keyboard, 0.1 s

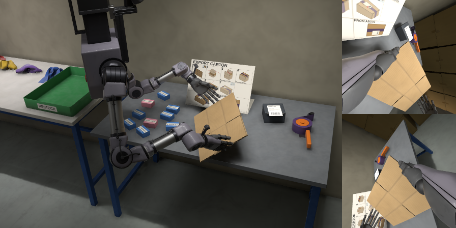R 153 1056 1486, 19 5 98, 72 67 -18, 30, tips 55 104 74, 30 143 97, 5 154 101, -20 145 97, -44 120 88. L 146 1054 1863, 22 6 -97, -71 -67 -20, 29, tips 55 -104 74, 30 -142 99, 5 -153 102, -20 -145 98, -44 -122 85. Base. Camera 2043, -4 54 84, 100 7 0

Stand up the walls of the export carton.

R> a7 r3 w3 q1 l5 x3 L> a11 r3 w3 l5 x3
